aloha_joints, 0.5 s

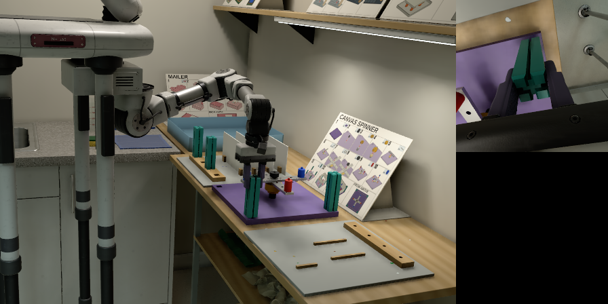R joints -13 106 86 119 74 85 -10, 517 -315 127, 0 0 -100, -99 11 0, 32. Torso joints 687. Base. Camera -265 -1623 644, 45 85 -27, 89 -45 6
[-0.218, 1.853, 1.508, 2.075, 1.294, 1.487, -0.176, 0.29, 0.687, 0.000, 0.000, 0.000]

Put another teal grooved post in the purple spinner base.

[-0.217, 1.848, 1.519, 2.078, 1.304, 1.480, -0.178, 0.40, 0.687, 0.000, 0.000, 0.000]
